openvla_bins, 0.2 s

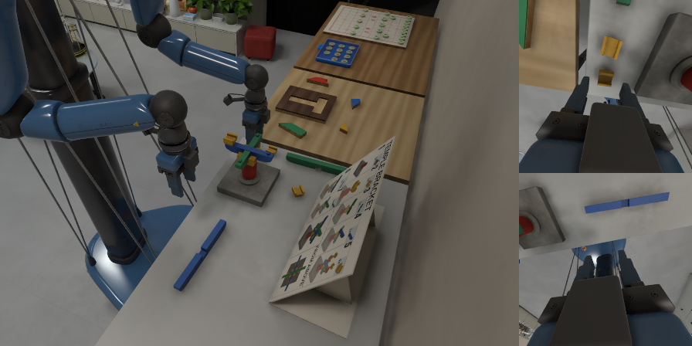R -186 26 888, -1 69 72, -40 65 -64, 46. L -16 -121 1208, -2 69 72, -39 66 -65, 58. Base. Camera 842, 2 -70 -72

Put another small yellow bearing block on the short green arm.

120 136 122 129 128 128 126 128 128 128 128 127 128 156 128 128 128
